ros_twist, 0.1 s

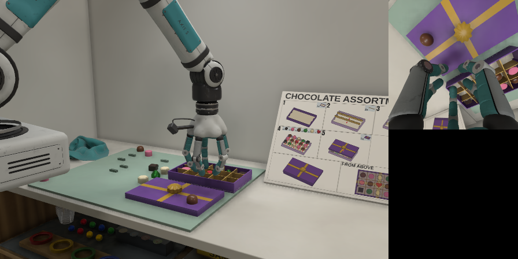R 560 -120 87, 0 0 -100, 98 19 0, 43, tips 0 -30 146, 29 -9 147, 18 24 146, -18 24 147, -29 -9 147. Base. Camera -185 -714 401, 74 64 -21, 65 -76 -1

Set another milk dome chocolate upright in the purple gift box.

twist: {linear: {x: -0.174, y: -0.046, z: -0.001}, angular: {x: 0.04, y: -0.06, z: 0.64}}
gripper: {position: 0.039}
thumb: {thumb_x: 0.000, thumb_y: 0.000, thumb_z: 0.000}
index: {index_x: -0.010, index_y: 0.000, index_z: -0.010}
middle: {middle_x: 0.000, middle_y: 0.000, middle_z: 0.000}
ring: {ring_x: 0.000, ring_y: -0.009, ring_z: -0.010}
little: {little_x: 0.010, little_y: 0.000, little_z: -0.010}
cmd_vel: {linear: {x: 0.000, y: 0.000}, angular: {z: 0.00}}
